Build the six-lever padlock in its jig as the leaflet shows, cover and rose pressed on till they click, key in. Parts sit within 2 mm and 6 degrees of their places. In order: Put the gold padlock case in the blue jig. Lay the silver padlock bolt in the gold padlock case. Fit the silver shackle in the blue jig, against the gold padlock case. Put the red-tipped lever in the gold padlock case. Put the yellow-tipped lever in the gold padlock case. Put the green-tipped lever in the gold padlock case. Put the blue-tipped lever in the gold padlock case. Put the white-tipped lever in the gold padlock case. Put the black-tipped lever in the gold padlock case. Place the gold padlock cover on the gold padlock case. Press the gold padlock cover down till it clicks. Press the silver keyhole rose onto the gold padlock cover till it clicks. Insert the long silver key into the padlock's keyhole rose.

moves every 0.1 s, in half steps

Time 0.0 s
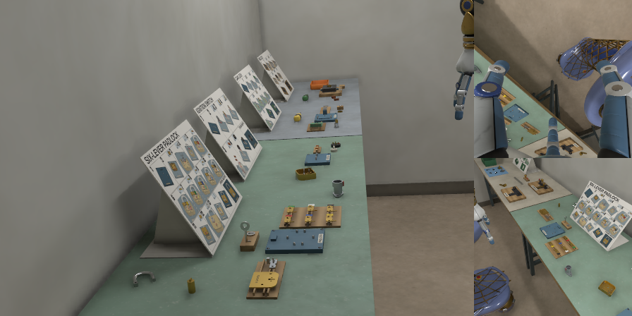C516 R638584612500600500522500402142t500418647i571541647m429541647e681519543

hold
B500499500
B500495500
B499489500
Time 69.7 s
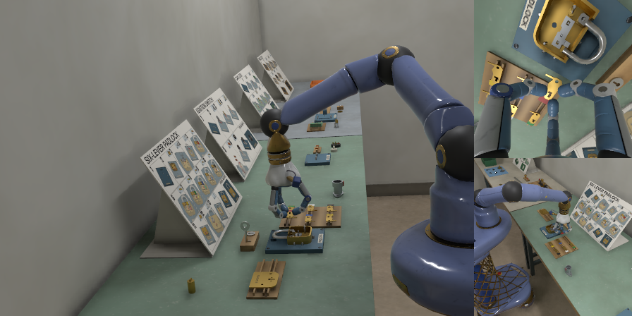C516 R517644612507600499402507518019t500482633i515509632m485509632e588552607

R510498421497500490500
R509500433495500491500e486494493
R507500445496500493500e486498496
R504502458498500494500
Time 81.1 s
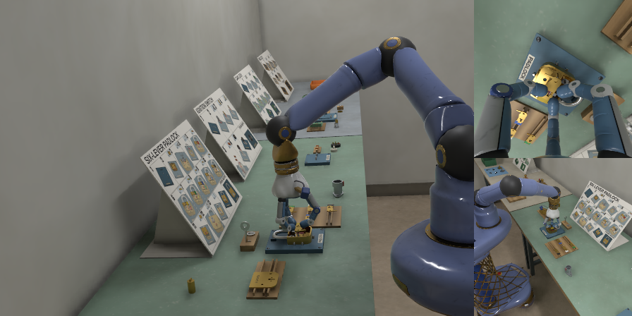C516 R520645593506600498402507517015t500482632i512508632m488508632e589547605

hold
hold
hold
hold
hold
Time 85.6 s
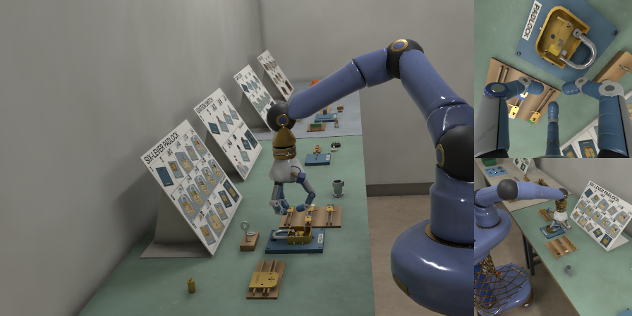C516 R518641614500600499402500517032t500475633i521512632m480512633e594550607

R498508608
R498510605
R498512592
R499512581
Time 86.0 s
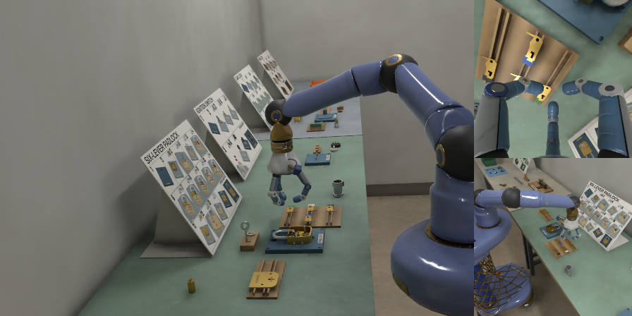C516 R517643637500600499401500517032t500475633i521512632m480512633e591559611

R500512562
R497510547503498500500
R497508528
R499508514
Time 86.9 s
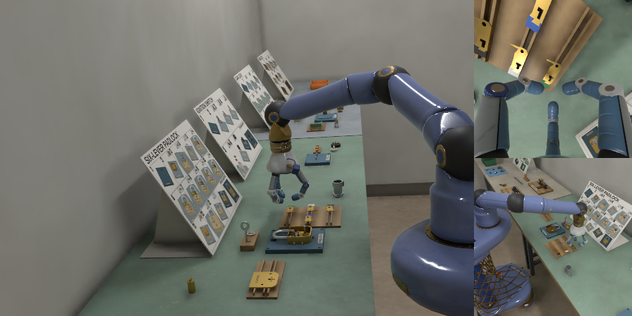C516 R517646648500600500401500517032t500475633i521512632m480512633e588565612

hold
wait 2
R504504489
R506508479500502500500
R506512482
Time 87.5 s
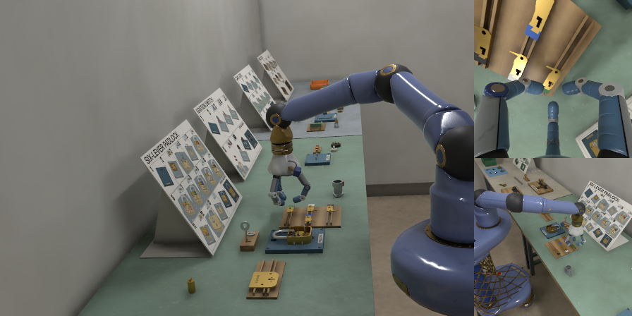C516 R518647645500600500402500517032t500475633i521512632m480512633e589565612

R502516490
R502518496
R502518499
R500514500
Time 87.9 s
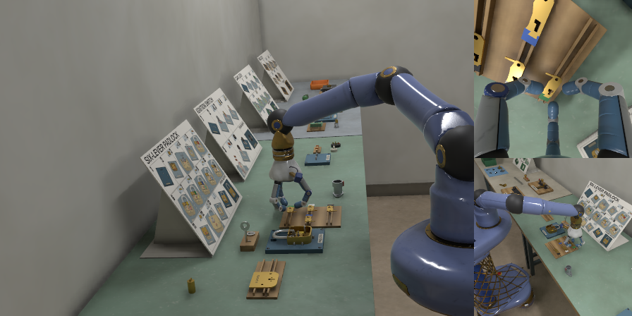C516 R518651645500600500402500517032t500475633i521512632m480512633e590566613

R500510500
R500506500
hold
hold
Rt500503500i498499501m503498500
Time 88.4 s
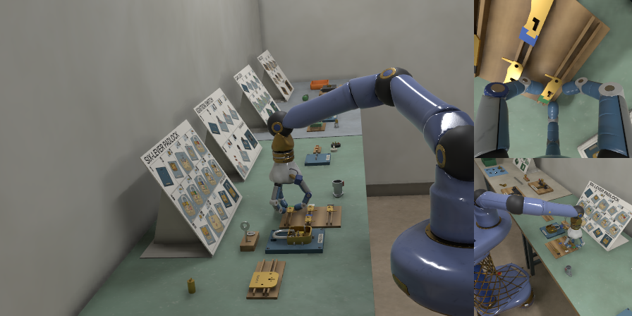C516 R518652645500600500402500517032t500476633i521512632m480512633e589567613

Rt500509500i493496501m508495500
Rt500512500i490494501m510494500
Rt500501499i498499499m502499499
Rt500500498i500499498m500499498
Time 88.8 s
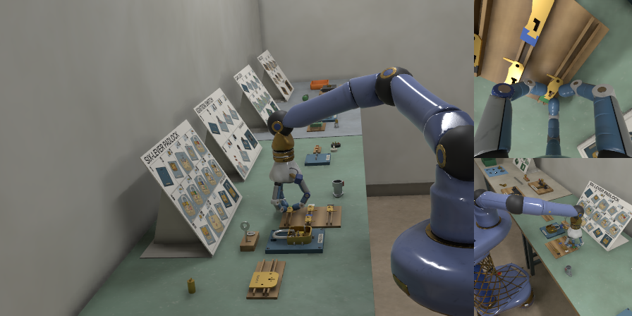C516 R518651645500600500402500517019t500481633i515510633m486509633e589566613

Rm499499497
Rt500504499i498498499m503497499
hold
hold
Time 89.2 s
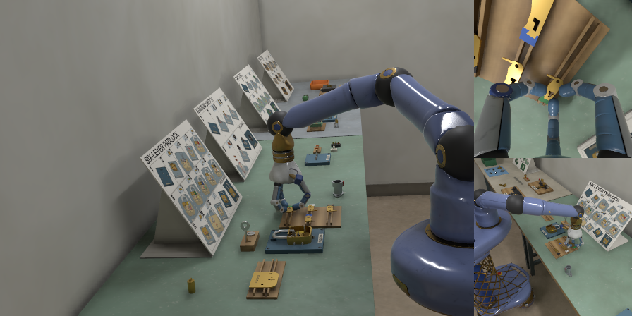C516 R518652645500600500402500517019t500481633i515510633m487509633e589567613

hold
R500500500
hold
R500498500
hold
R499496498
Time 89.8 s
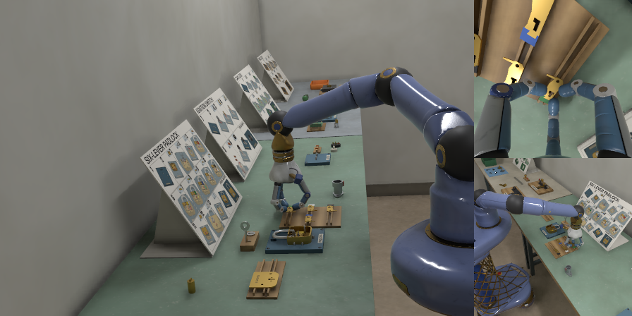C516 R518651645500600500402500517019t500481633i515510633m487509633e589566613

R499488498
R500480500
R501482502
R500488500
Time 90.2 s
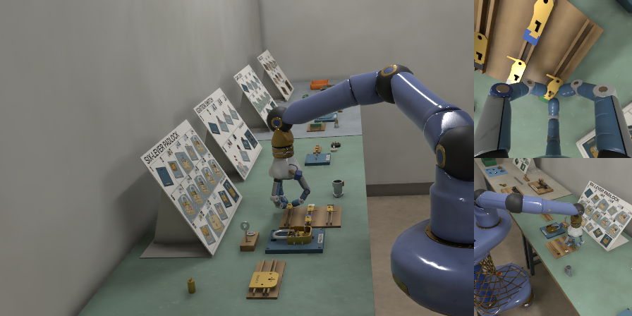C516 R518648645500600500402500517019t500481633i515510633m487509633e590565613

R500494500
hold
hold
hold
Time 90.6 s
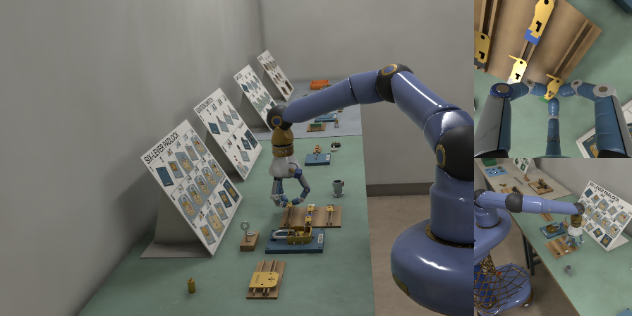C516 R518648645500600500402500517019t500481633i515510633m487509633e590564612

R500488490
R501478476500500497500
R502480446
R502488418499500498500e516470492
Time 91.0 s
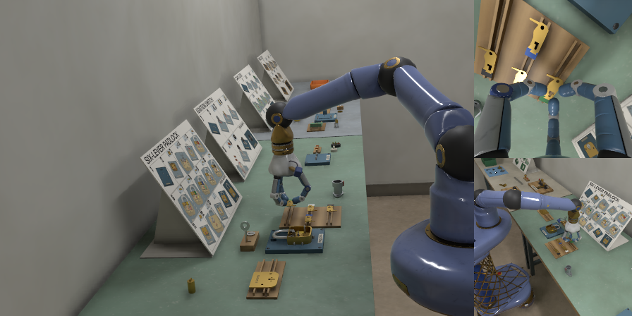C516 R519644636501600500402501517019t500481633i515510633m487509633e591560611

R503494397497500497500e514468489
R503498384497500497500e504466486
R502498387499500496500e499468486
R504498398497500497500e491472486
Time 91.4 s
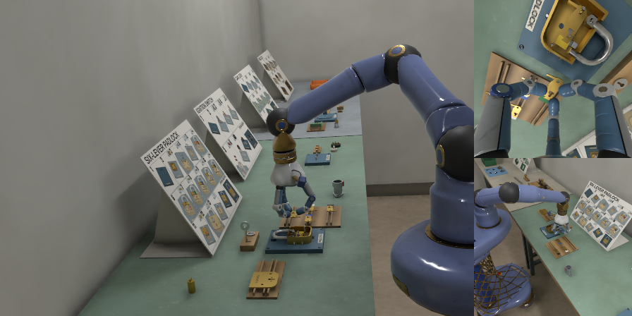C516 R520644612504600500402503517019t500481633i515510633m487509633e593553608

R503498412496498495500e490478488
R502500423
R500500438
R502500452
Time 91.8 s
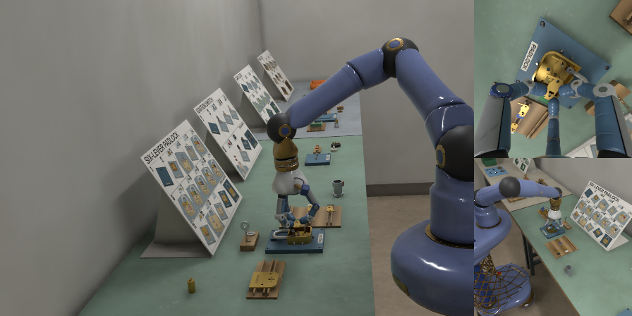C516 R520644597505600499402505517019t500481633i515510633m487509633e591548606

R500500469499500498500
R499502483
R501502492
R502502496497500500500
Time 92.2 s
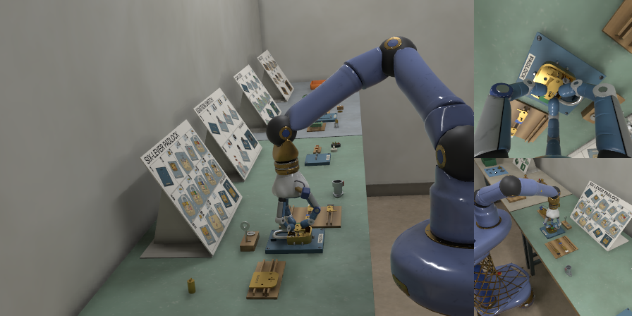C516 R521645593506600499402506517019t500481633i515510633m487509633e589547605

R500500500
hold
hold
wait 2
R500504497
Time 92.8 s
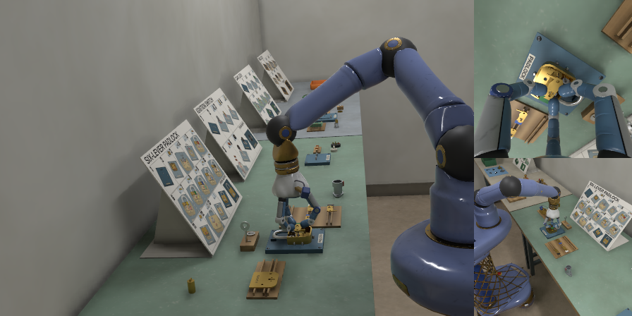C516 R521645593506600498402506517019t500481633i515510633m487509633e589548605

R502510496
R500510497500498500500
R500506500
R500506500
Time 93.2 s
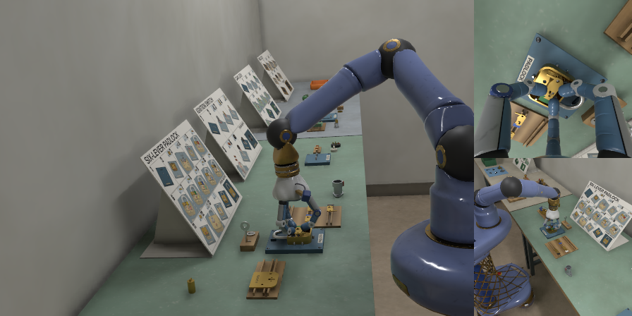C516 R521647593506600498401506516019t500481633i515510633m487509633e589549605

R500506500
hold
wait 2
Rt500502498m501498498
Rt500499499i502500499m497500499
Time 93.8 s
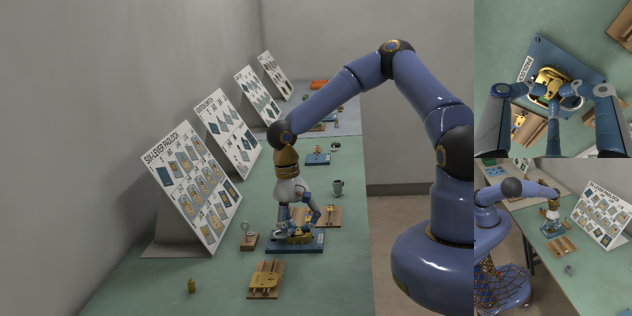C516 R521647593506600498401506516019t500481633i515510633m487509633e589549606

R500498500t500496499i505502500m494502500
Rt500495500i506502500m493503500
Ri505502501m494503501
hold
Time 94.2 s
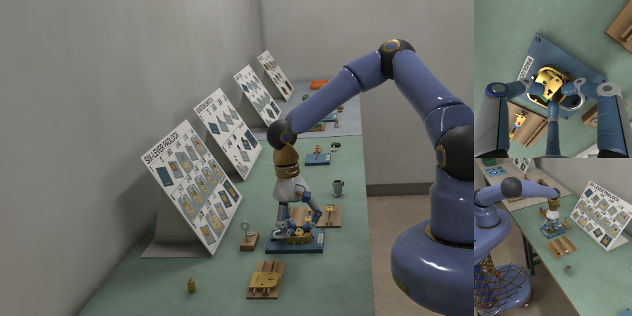C516 R521647593506600498401506516029t500477633i520511632m481511632e589549606

hold
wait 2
R500498500
hold
R500498500
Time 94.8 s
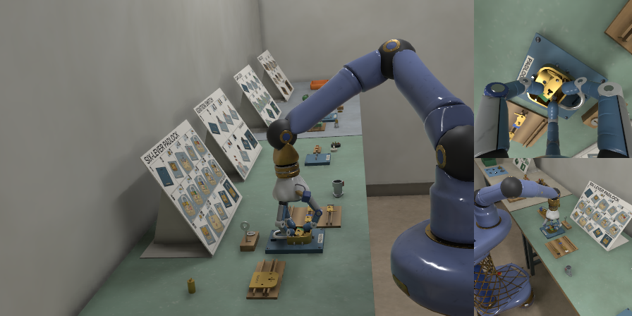C516 R521647593506600498401506516032t500476633i521512633m479512633e589549606

R500490500
R500478500
R499472506503500503500
R496470517504500507500
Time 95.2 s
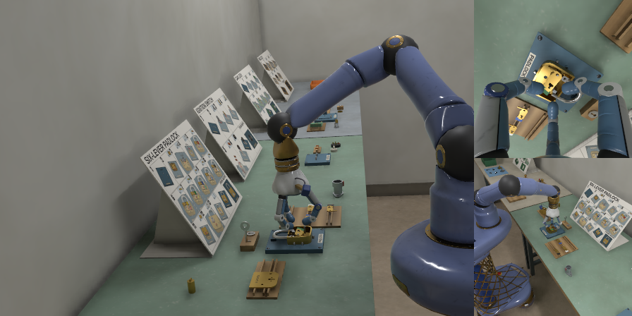C516 R520642594504600500401504516032t500476633i521512633m479512633e590546605

R494476521502500509500
R493486516501500507500
R495494509
R498498504
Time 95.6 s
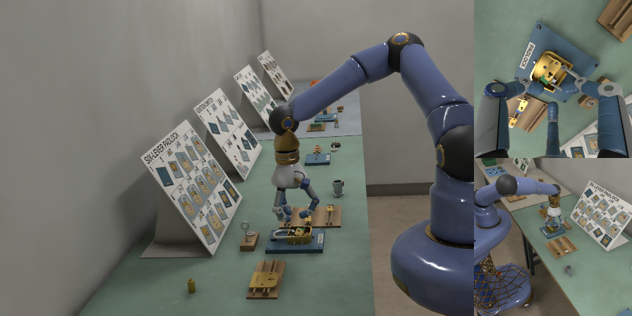C516 R519640597500600500401500516032t500476633i521512633m479512633e593545604

hold
hold
R496500501501502504500t500498500i502501500m498501500
R492500499502502509500t500492500i506504500m493504500
R489502499503502513500t500489504i511507506m489506506
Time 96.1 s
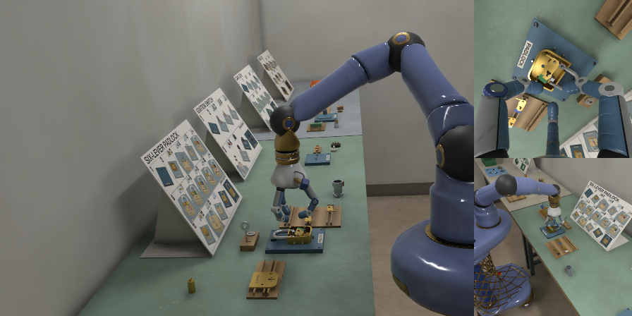C516 R518640597497600501401497517036t500474633i522513633m477513633e594545604

R486502501503502516500t500486510i514509512m486508512
R487502500501502514500t500486513i511506511
R490504498500500510500i508505508m492505508
R494506499
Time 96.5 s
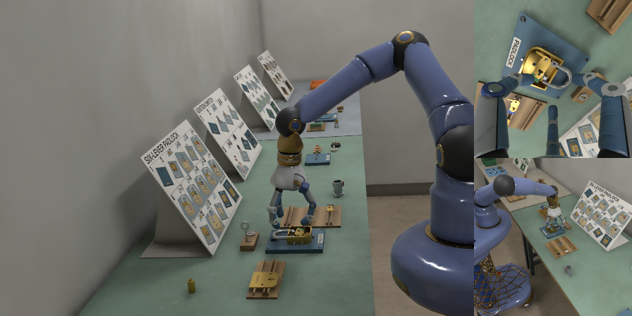C516 R515640597488599502402487518069t500457645i537521645m463521645e596545604

R498506501500500503500i502501502
R500508500
R500508500
R500508500t500499500
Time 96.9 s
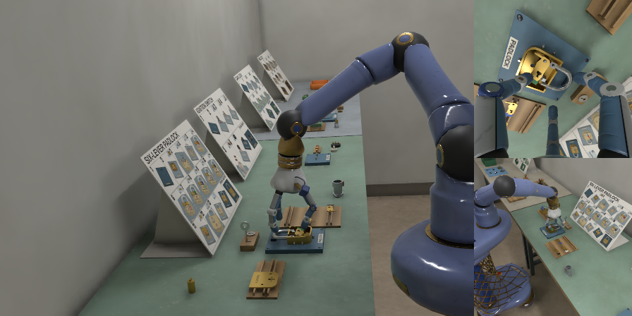C516 R515642597486599502403486518073t500456647i539523647m461523646e596546605

R500506500
R500506500
R500504500
R500502500
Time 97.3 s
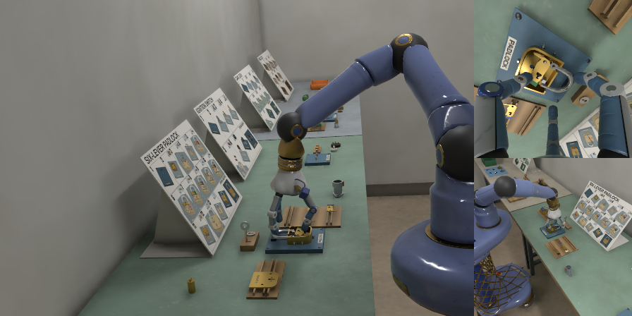C516 R515643597486599502403486518074t500455647i539523647m461523646e596546605

R498500501
hold
R497500500
R497500500
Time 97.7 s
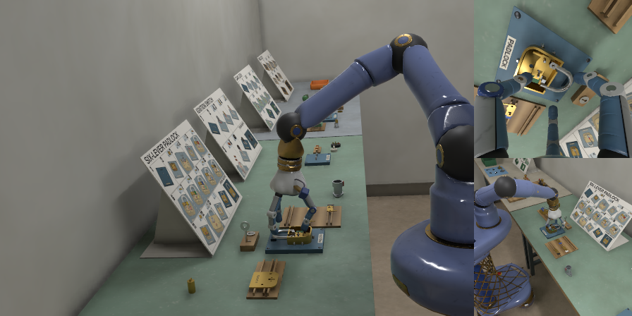C516 R515644597486599502403486518074t500455647i539523647m461523646e595546605

hold
R498500501
R497500503
hold
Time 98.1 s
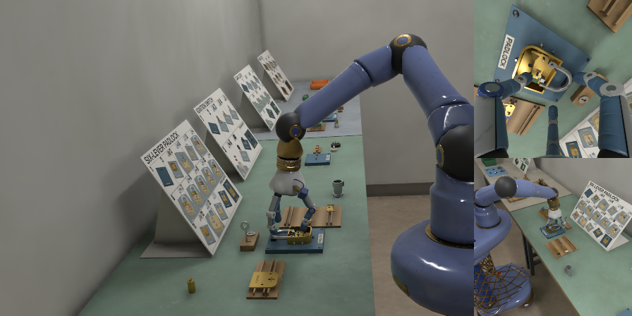C516 R514644598486599502403486517074t500455647i539523647m461523646e595547605

R497500500
R500496500
R503492500
R504486499502500499500
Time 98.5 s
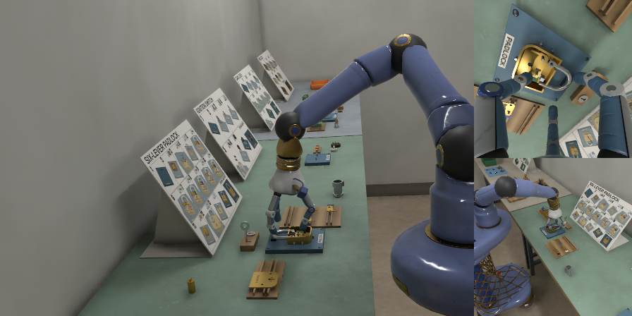C516 R514643598486599502403486518074t500455647i539523647m461523646e595546605

R503480497500500497500
R513482497498498488500
R526488500496498480500t500503498i498499498m502499498
R520494499498498481500t500508492i493496491m507496491
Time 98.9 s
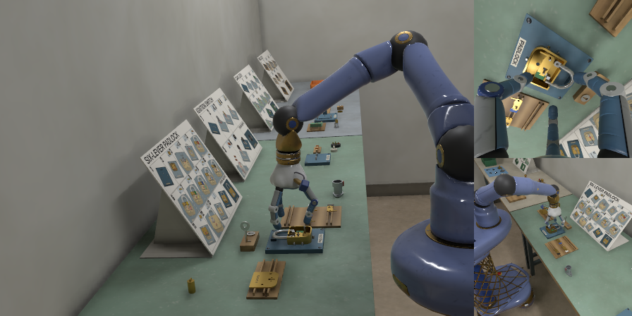C516 R517639597494600501402494517073t500455646i538522646m462522646e595544604

R512498498498498488500t500511489i489494486m511493486
R504500499498500494500t500511488i490494488m510494488
R503500500t500510493i490494494m510494494
Ri497498498m503498498
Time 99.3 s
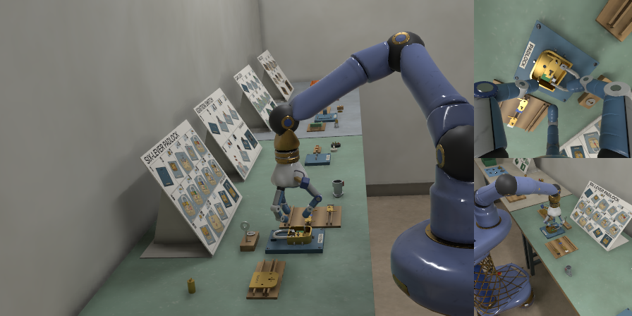C516 R519639597500600500401500516045t500469634i526515633m474515633e593545604

R500500500i496498500m505497500
Rt500503499i497498500
Rt500498502i497498499m503498499
Rt500505497i487492494m512493494
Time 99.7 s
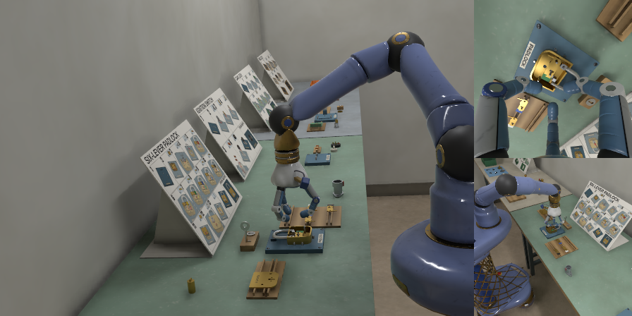C516 R519639597500600500401500516035t500473633i522513633m478512633e593545604

Rt500503498i497498498m503498498
Rt500510495i492495495m508495495
Rt500500501i503502502m497502502
R501500502i505503503m495503503
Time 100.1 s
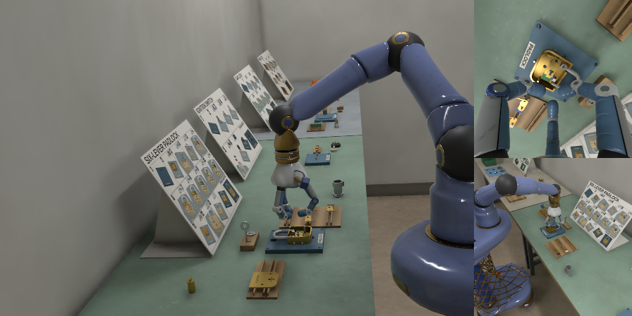C516 R519639597500600500401500516020t500480630i515508629m485508629e593545604

R506502516
R511504535
R517506561
R522508583
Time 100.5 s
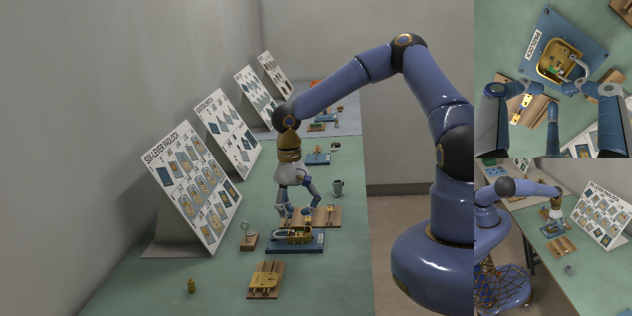C516 R521640605500600500401500516032t500476633i521512632m479512632e596547606

R527512592
R527514589
R521516573
R516516554502502499500
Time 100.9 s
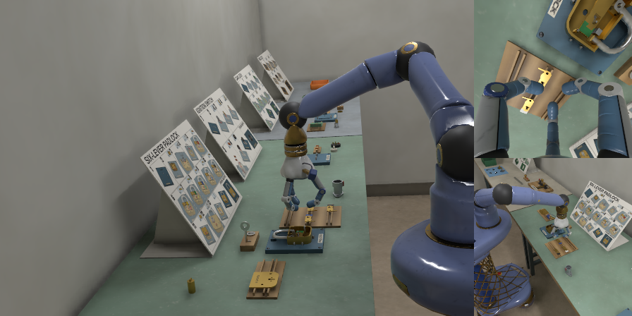C516 R526643624500600499401500516032t500476633i521512632m479512632e601552609

R511514532
R504510515
R501506504
R498502501
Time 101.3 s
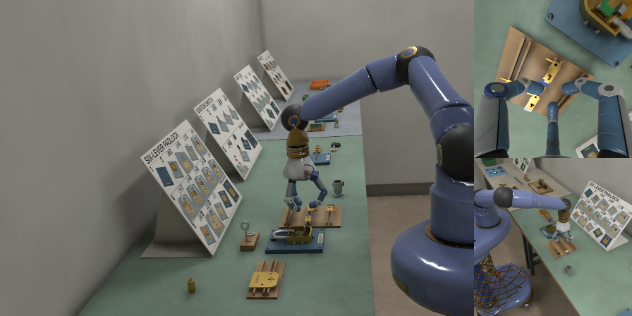C516 R528645628500600499401500517032t500476633i521512632m479512632e601555610

hold
R500500500
hold
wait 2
R504504489
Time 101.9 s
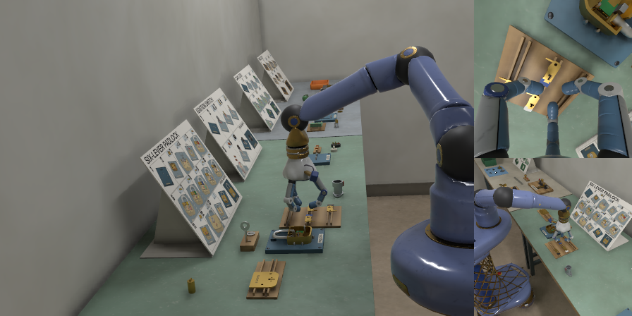C516 R527645628500600500401500517032t500476633i521512632m479512632e601555610

R509508480
R508512481e510504502
R504516486
R502518493
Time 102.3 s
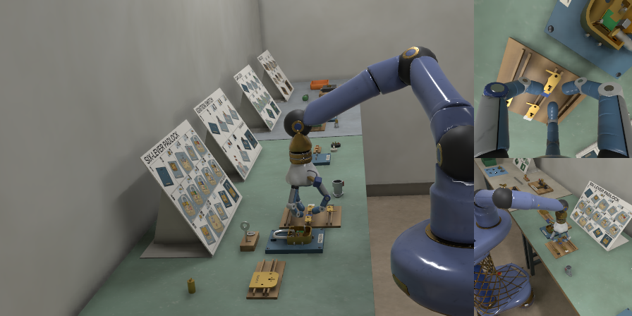C516 R529649625500600500401500517032t500476633i521512632m479512632e602555610

R500518497
R500516500
R500512500
R500506500
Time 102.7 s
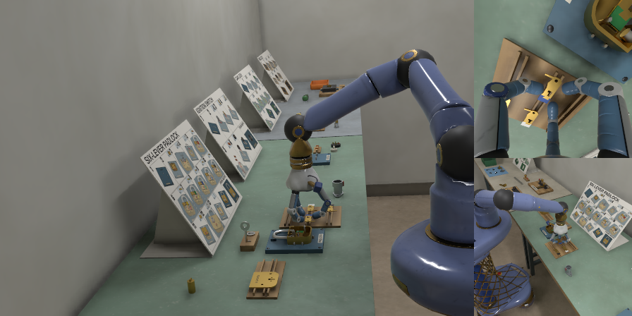C516 R529652624500600500401500517032t500476633i521512632m479512632e602557611

hold
R500500500
Rt500506500i495497500m505498500
Rt500512500i490495500m509495500
Rt500507500i494497500m506497500
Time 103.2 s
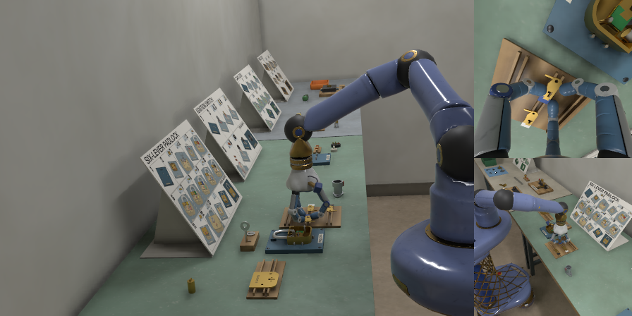C516 R529652624500600500401500517020t500482633i515509633m484509633e602557611

Rt500501499i498499499m502498499
Ri501500498
hold
Rt500503499i498499499m502499499
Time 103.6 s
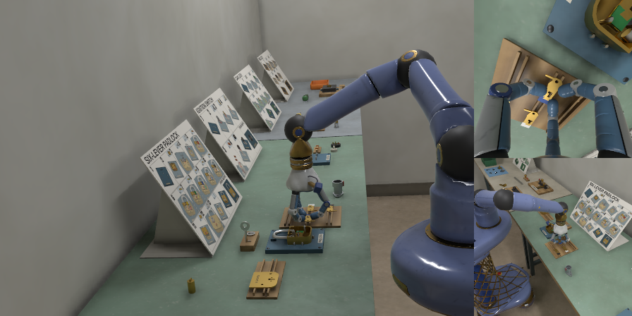C516 R529652624500600500401500517019t500481632i515509631m485508632e602557611

hold
hold
hold
hold
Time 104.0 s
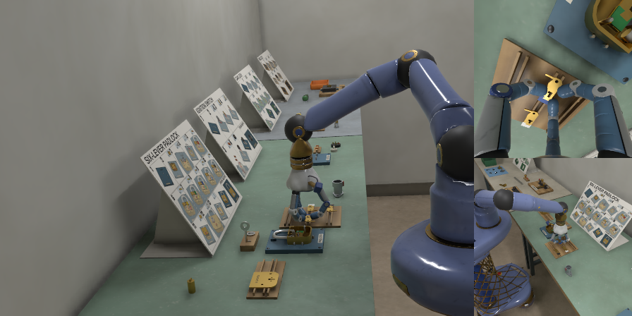C516 R529652624500600500401500517017t500482633i513509631m486508631e602557611

R500498500
hold
R500498500
R500496500
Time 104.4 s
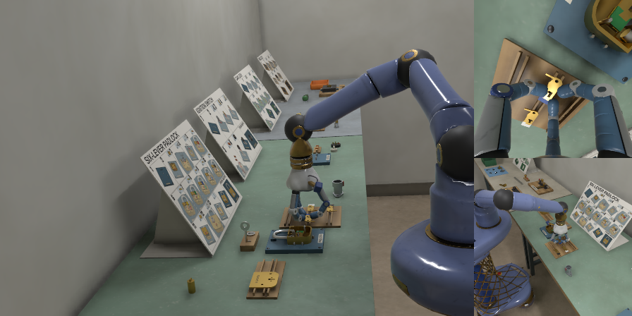C516 R529652624500600500401500517017t500482633i513509631m486509631e602557611

R500494500
R500488500
R500484500
R500484500
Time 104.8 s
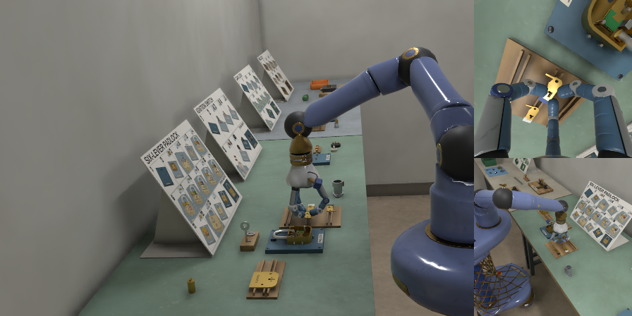C516 R529649624500600500401500517017t500482633i513509631m486509631e602555610

R500488500
R500494500
hold
hold
R496488493500500497500
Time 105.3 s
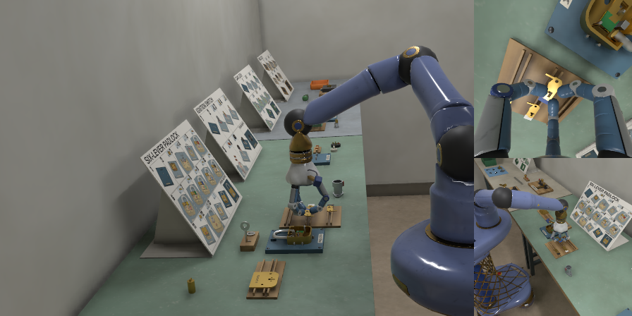C516 R529648625500600500401500517017t500482633i513509631m486509631e603555610

R493478479499500496500
R485482453498500491500
R478488430498500488500
R474494421497500487500
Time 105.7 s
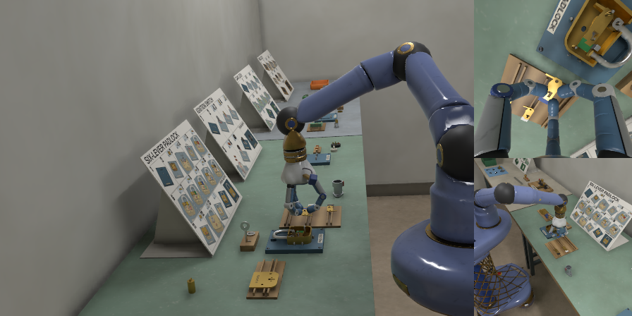C516 R526644615506600499402506517017t500482633i513509631m486509631e597551608

R474498421495498488500
R476500429497498490500
R482500440497500490500
R486500452498500491500
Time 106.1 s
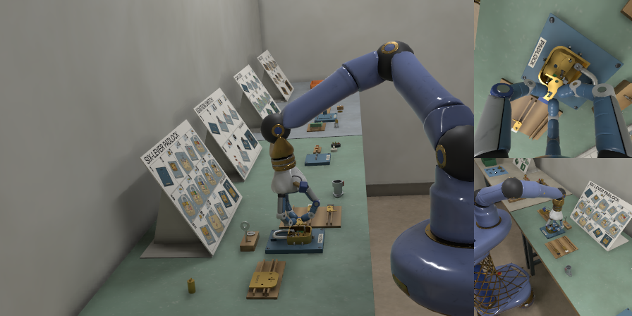C516 R522644599515599497402515516017t500482633i513509631m486509631e587550606

R488500463498500494500
R494502477
R497506490
R499504496
